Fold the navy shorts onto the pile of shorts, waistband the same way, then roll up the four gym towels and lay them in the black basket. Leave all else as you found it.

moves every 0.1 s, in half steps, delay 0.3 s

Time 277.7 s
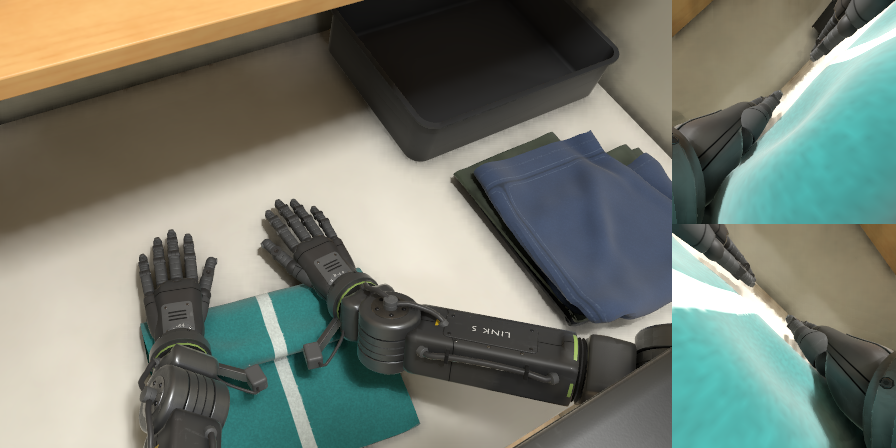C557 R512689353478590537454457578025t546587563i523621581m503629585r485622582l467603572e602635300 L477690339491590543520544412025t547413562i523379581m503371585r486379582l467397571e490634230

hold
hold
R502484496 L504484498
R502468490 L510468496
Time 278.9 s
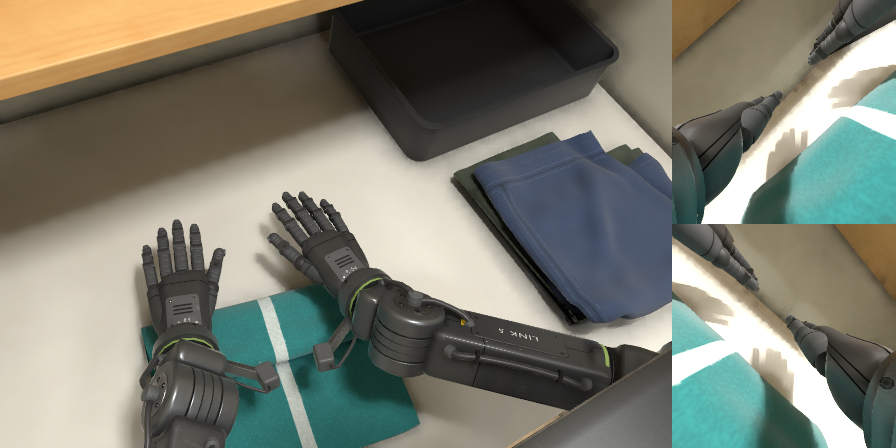C557 R514675346476591535455458579025t546587563i523621581m503629585r485622582l467603572e608635296 L481676334493591541521542412025t547413562i523379581m503371585r486379582l467397571e486632223

R526474458494500502500 L511472450498500494500
R520482468496500502500 L508482462498500496500
R514490480 L504490478
R508496490498500500500
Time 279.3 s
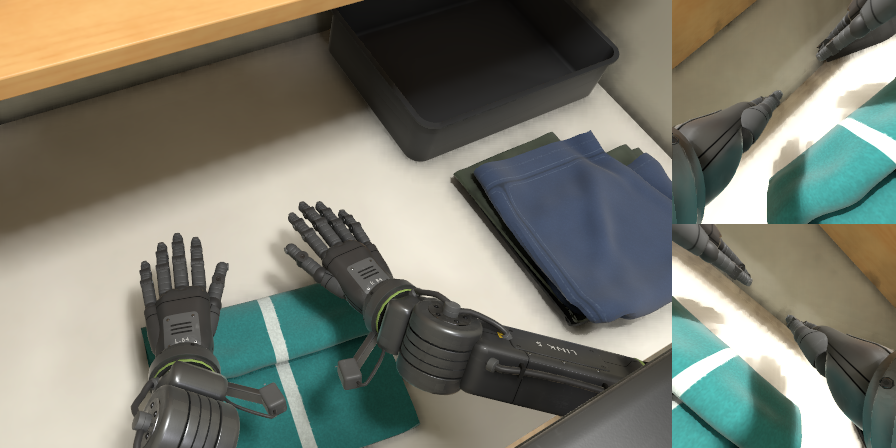C557 R519668337475592530456461581025t546587563i523621581m503629585r485622582l467603572e615634293 L484668324498592539523539411025t547413562i523379581m503371585r486379582l467397571e482628213

L502498496
hold
hold
hold
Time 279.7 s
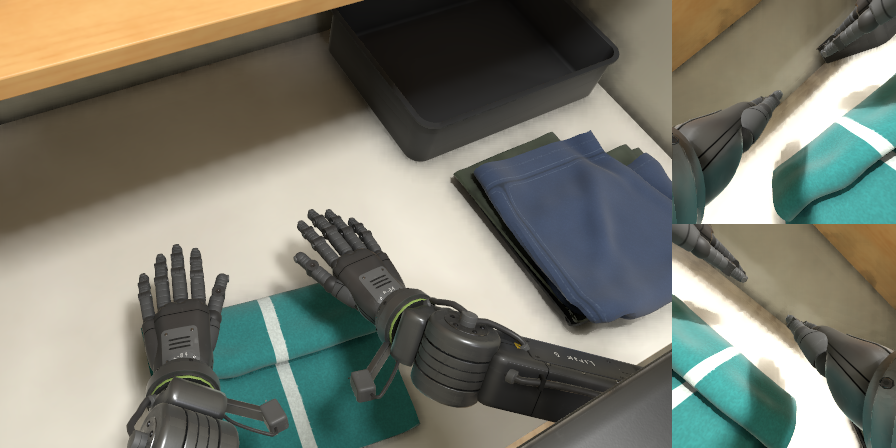C557 R521666334474592528456462581025t546587563i523621581m503629585r485622582l467603572e618633290 L484666320499592539523538410025t547413562i523379581m503371585r486379582l467397571e481626209

Lt502502501i499502502
Lt515516510i498508509m500505506r500501502l500500501
Lt518540525i497518516m500516513r501509509l501502503
Lt500564537i496525518m500530517r503520516l504507509
Lt464576534i497523515m500532514r503526516l508512512
Lt451562518i498515508m500520507r502517510l508513511
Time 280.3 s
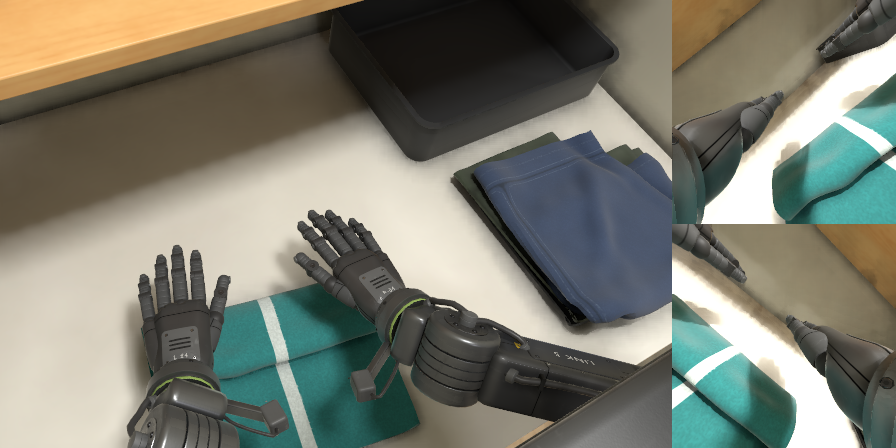C557 R521666334474592528456463582025t546587563i523621581m503629585r485622582l467603572e618633290 L484667320499592539523538410027t551416564i522382584m503372587r486379582l467397571e481625208

Lt464537503m500511502r501513505l505508506
Lt484518497l502504503
Lt493507498
Rt503499501i500498502 Lt495503499
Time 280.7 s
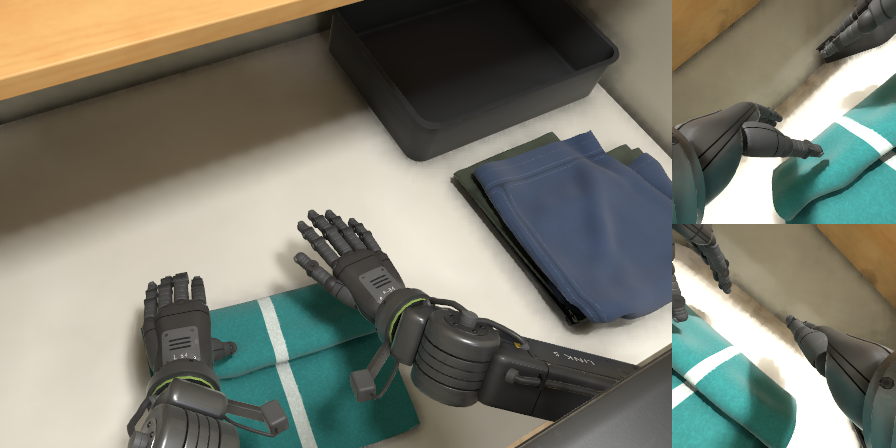C557 R521666334474592528456463582025t546587563i523621581m503629585r485622582l467603572e618633290 L484667320499592539523538410074t533494606i518408603m504406605r489403600l474408583e481625208

Rt516484510i498492509m500495506r501498502 Ll501500500
Rt518460525i497482516m500482514r502492508l501498503 Lt498500500
Rt500436537i496476518m500473517r503481515l504496506
Rt464424533i497477514m500468513r503476516l507489511
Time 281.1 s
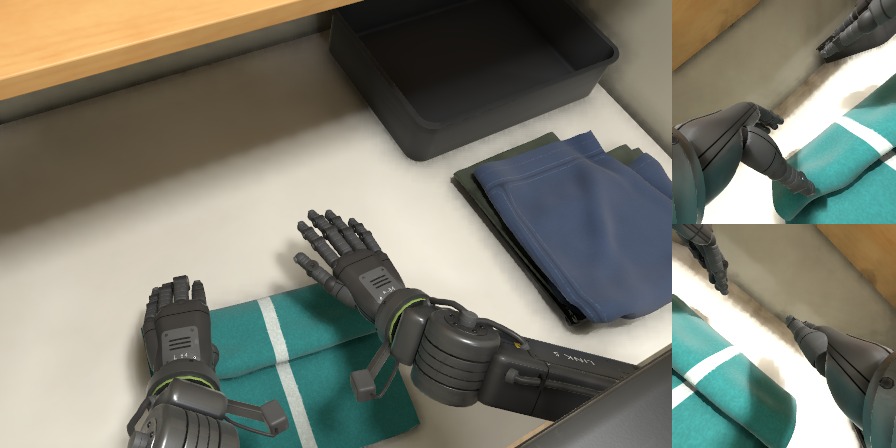C557 R521666334474592528456463582025t547587563i523620582m503629585r485622582l467603572e618633290 L484667320499592539523538410081t515511603i518411604m504410605r489410602l476412586e481625209

Rt451439518i498485507m500478506r503478511l508489510
Rt464463504i499493503m500488502r502486506
Rt484483497
Rt492493498l501497502
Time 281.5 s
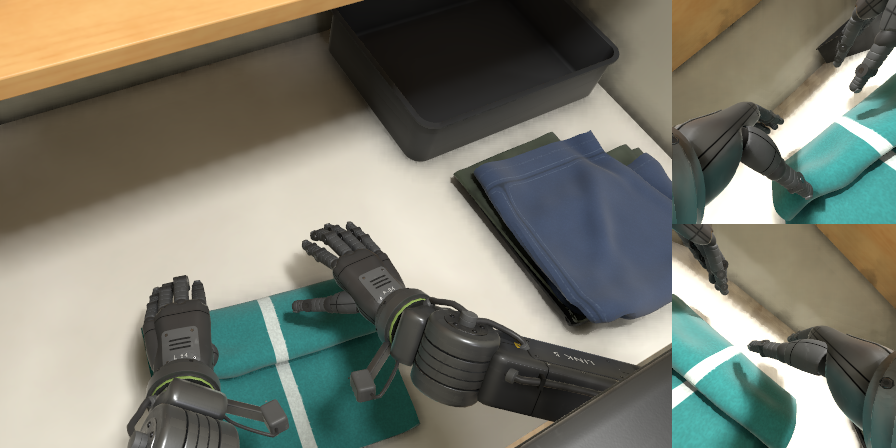C557 R521666334474592528456463582059t553527600i519596601m503602603r488604596l470598577e618633290 L484667320499592539523538410081t513511603i518411604m504410605r489410602l476412586e481625209

hold
hold
Rt499501500i500497501m500499500r500499500l501499501 Lt500499500m500501500
R504500492t499506501i500491501m500493500r500494500l501495503 L504500494t500494501i500506501m500507500r501506500l500504502
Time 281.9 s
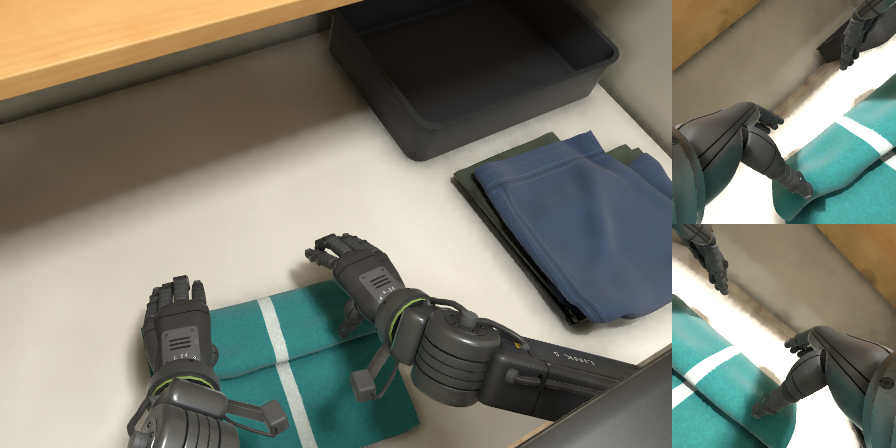C557 R521666334474592528456463582081t516490604i518590604m503590605r490591602l475589585e618633290 L484667320499592539523538410081t513511603i518411604m504410605r489410602l476412586e481625209

R506502484t499511501i500486501m500488500r500488500l501491505 L506502486t500489501i500511501m500512500r501512500l501509505
R510506474502500502500t500515501i500487500m500487500r500489500 L510506478502500500500t500485501i500512501m500512500r500512500
R514508468t500513500i500489500m500488500r500489500l500491504 L512510472t500487500i500511500m500512500r500512500l500506503
R516514464504500502500t500512500i500490500m500488500r500489500l500489502 L512516470504500500500t500488500i500511500m500512500r500512500l500508502
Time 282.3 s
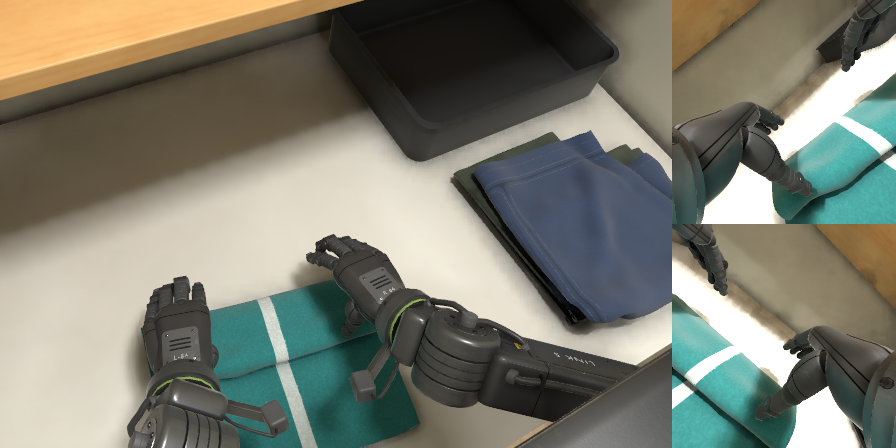C557 R521667334474592528456463582079t513493604i518583605m504586605r490586602l477586587e618633290 L484667320499592539523538410080t513507604i518415605m504414605r490414602l476414587e481625208

R516520464504500502500t500505500i500495500m500493500r500489500l500489501 L512522470504500500500t500494500i500510500m500510500r500511500l500510502
R512528472504500502500t500505500i500496500m500495500r500496500l500495500 L510530478506500502500t500494500i500504500m500505500r500505500
R508534482506500504500t500504500m500499500r500496500l500497500 L506534486506500502500t500496500m500501500r500503500l500505500
R504536490506500504500t501518497i500491499m500496499l500499500 L504536492506500502500t501483498i500507499m500503500
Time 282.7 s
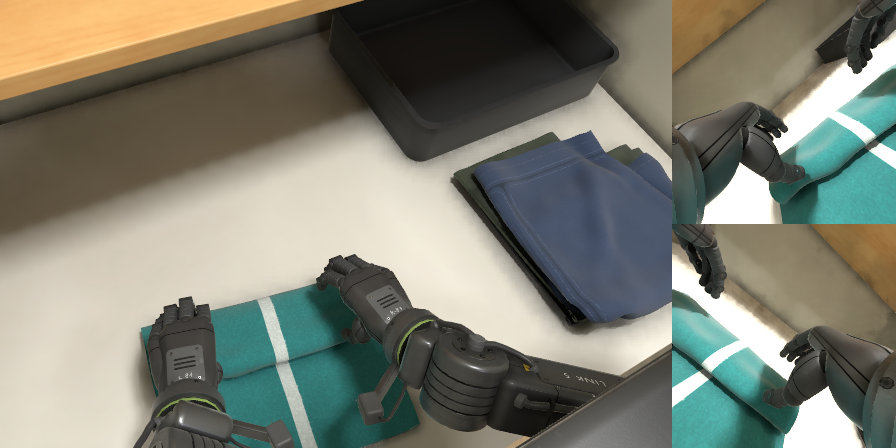C557 R523668329473592530456461581047t513509604i518568605m504570605r490571602l477572592e620633287 L486668316499592540523539411048t513491604i518430606m504430605r490430602l477425591e483625205

R502536496t500501500i500499500m500499500e498500500 L502532498t500499500i500502500m500501500
R500528498504500502500t501512498i500493499m500495500 L502526498504500502500t500489498i500508499m500505499
R500520502t499493501i500504500m500500501 L502518500t499507501i500498500m499500500
R502512502 L500512500m500499500
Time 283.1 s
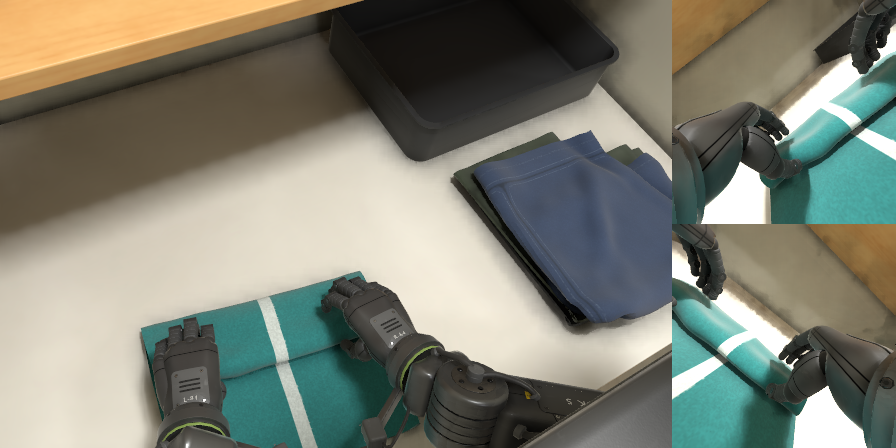C557 R524673326472590532457458580032t513519604i518562605m504566605r490566602l477568592e621632283 L487674314499590543523542412033t513480604i517436605m504434605r490434602l477432592e489625202

R502506500
hold
hold
hold
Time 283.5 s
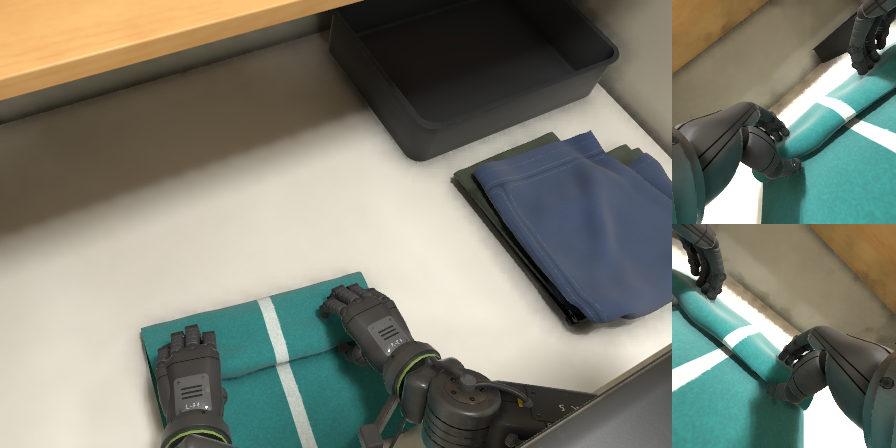C557 R524677326471590534457457579037t512516604i518565605m504565605r490566602l477568592e620632284 L487677314498590544522544413036t512484605i518436605m503435605r490434602l477432592e492626203

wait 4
R500500500t501505500i500495500m500495500r500495500l500494500 L500500502t500494499i500505500m500505500r500505500l500505500
hold
R500502500t500505500m500494500r500495500l500494500 Li500505500r500505500l500505500
Rt500504500i500496501m500494500r500494500l500495500 L502502500t500497500i500505500m500504500r500505500l500505500
Rt500504500m500494500r500494500l500495500 Lt500497500m500504500r500505500l500505500
Rt500504500i500495500m500494500r500494500l500495500 Li500505500m500504500r500505500l500505500
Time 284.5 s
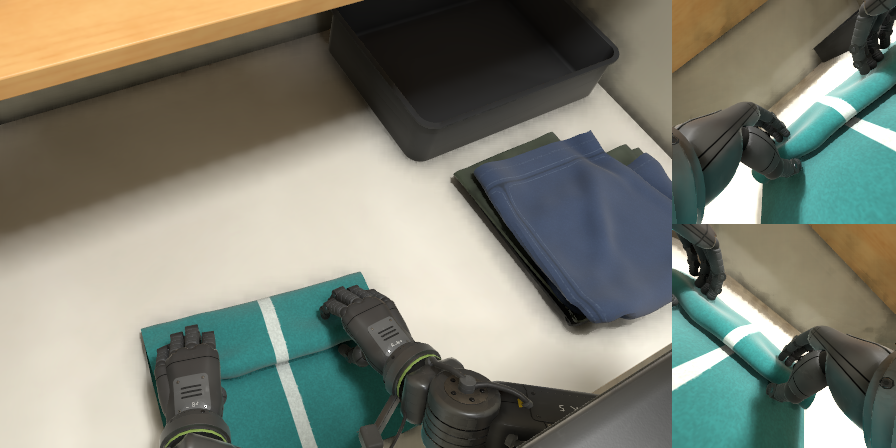C557 R524677326471590534457457579033t513517604i518562605m504562606r490562603l477563592e620632284 L487677314498590544523544413031t512482604i518439605m504438605r490438602l477436592e492626203

R502502500t500504500i500493500m500494500r500494500l500495500 Lt500497500i500505500m500505500r500505500l500505500
Rt500504500i500493499m500494499r500494500l500495500 L500502498t500497500i500505500m500505500r500505500l500505500
Rt500504500i500494500m500494499r500494499l500495500 Lt500497500i500505500m500505500r500506500l500505500
R502502500t500505500i500493500m500494500r500493499l500495500 Lt500496500i500505500m500505500r500506500l500505500
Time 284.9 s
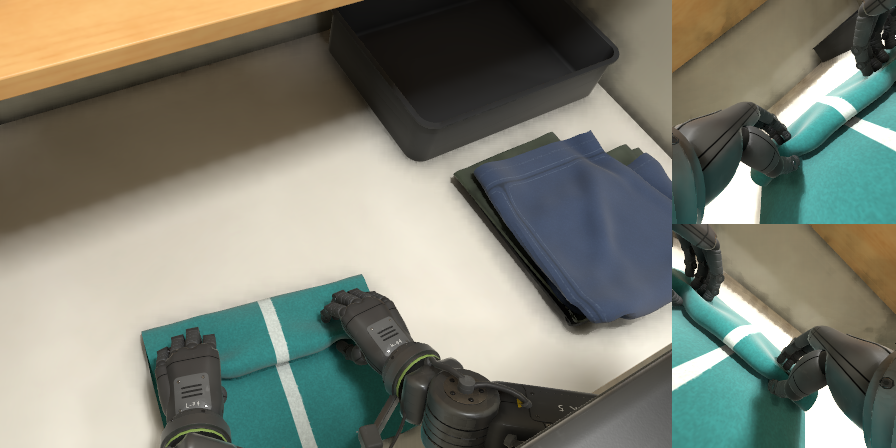C557 R524677326471590534457457579023t513521605i518558606m504556606r490556603l477557592e620632284 L487677314498590544523544413023t513479604i517444605m504442605r490443602l477442592e492626203

Rt500505500m500494500r500494499l500495500 Li500506500m500505500r500506500l500505500
Rt500506499i500492499m500494499r500495500l500495500 Lt500496500i500507499m500506499r500506499l500505500
Rt500507500i500491499m500492499r500495500l500495500 Lt500495500i500507499m500506499r500507499l501505500
Ri500491499r500494500l501495500 Lt500494500i500508499m500506499r500507499l501505500
